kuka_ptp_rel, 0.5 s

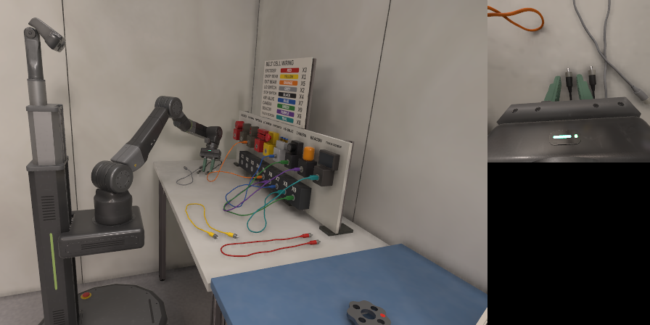R joints -41 59 50 -7 101 166, 546 302 843, -28 -42 -86, -83 56 0, 30. Torso joints 346. Base. Camera 71 -1287 1328, 39 89 -25, 92 -38 7

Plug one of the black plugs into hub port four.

PTP_REL {A1 0.01, A2 0.49, A3 0.09, A4 -0.01, A5 -0.41, A6 0.08}
GRIP(0.3)
